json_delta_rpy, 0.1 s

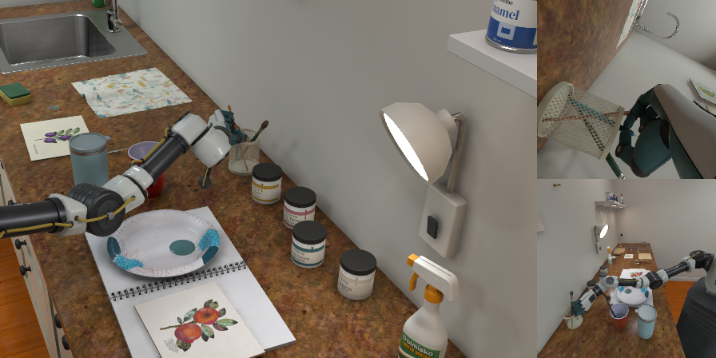R 811 -458 111, 85 -46 -27, 48 87 4, 0, tips 18 36 106, 19 53 107, 7 45 62, -10 43 56, -22 42 51. Camera -711 -987 959, 82 24 -52, 31 -95 4

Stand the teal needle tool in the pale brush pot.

{"arm": {"position": {"x": 0.2, "y": 0.2, "z": -0.5}}}
